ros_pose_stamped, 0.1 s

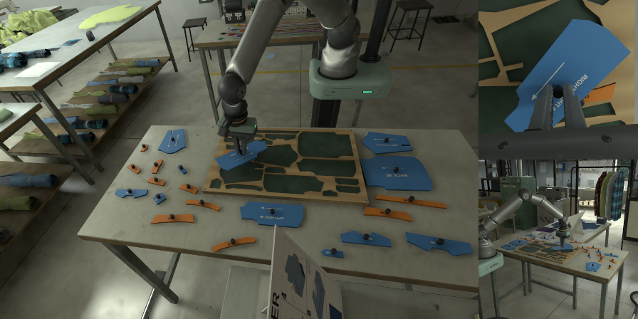R 538 -343 74, 0 0 -100, -12 -99 0, 11. Base. Camera 1103 -180 616, -68 -21 -71, -18 98 -12
pose: {position: {x: 0.5379, y: -0.3427, z: 0.0736}, orientation: {x: 0.998, y: -0.059, z: 0.000, w: 0.002}}
gripper: {position: 0.0109}
base: {forward: 0.0000, left: 0.0000, turn_left: 0.000}

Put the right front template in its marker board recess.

pose: {position: {x: 0.5640, y: -0.2909, z: 0.0734}, orientation: {x: 0.986, y: -0.166, z: 0.000, w: -0.001}}
gripper: {position: 0.0000}
base: {forward: 0.0000, left: 0.0003, turn_left: 0.000}
